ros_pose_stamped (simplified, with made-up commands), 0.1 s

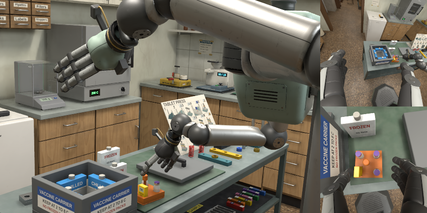R 505 -195 130, 49 -14 -86, -26 -96 1, 92, tips 0 -59 146, 23 52 147, 0 51 147, -23 52 147. L 380 381 567, 73 -45 -52, -44 -89 14, 126, tips 0 76 145, 23 -74 147, 0 -74 147, -23 -74 147. Base. Camera -145 1106 678, 43 -88 -20, -89 -45 5
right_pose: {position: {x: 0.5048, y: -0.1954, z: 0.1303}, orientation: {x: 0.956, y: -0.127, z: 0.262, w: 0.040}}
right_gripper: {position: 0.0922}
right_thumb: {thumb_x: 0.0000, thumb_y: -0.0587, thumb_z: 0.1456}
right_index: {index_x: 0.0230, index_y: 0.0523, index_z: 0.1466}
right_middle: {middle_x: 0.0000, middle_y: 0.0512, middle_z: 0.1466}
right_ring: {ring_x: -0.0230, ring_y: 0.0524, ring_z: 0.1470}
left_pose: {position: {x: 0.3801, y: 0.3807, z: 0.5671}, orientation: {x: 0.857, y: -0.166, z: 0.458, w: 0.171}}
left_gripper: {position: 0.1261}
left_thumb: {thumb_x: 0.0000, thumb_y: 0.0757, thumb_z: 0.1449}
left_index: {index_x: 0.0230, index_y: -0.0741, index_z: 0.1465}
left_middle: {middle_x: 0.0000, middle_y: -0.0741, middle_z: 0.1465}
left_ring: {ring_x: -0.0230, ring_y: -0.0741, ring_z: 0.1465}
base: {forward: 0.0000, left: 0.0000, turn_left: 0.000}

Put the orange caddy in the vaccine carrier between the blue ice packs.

right_pose: {position: {x: 0.5097, y: -0.1937, z: 0.1326}, orientation: {x: 0.950, y: -0.190, z: 0.243, w: 0.055}}
right_gripper: {position: 0.0759}
right_thumb: {thumb_x: 0.0000, thumb_y: -0.0517, thumb_z: 0.1446}
right_index: {index_x: 0.0230, index_y: 0.0403, index_z: 0.1466}
right_middle: {middle_x: 0.0000, middle_y: 0.0392, middle_z: 0.1467}
right_ring: {ring_x: -0.0230, ring_y: 0.0414, ring_z: 0.1460}
left_pose: {position: {x: 0.3801, y: 0.3812, z: 0.5670}, orientation: {x: 0.856, y: -0.166, z: 0.458, w: 0.171}}
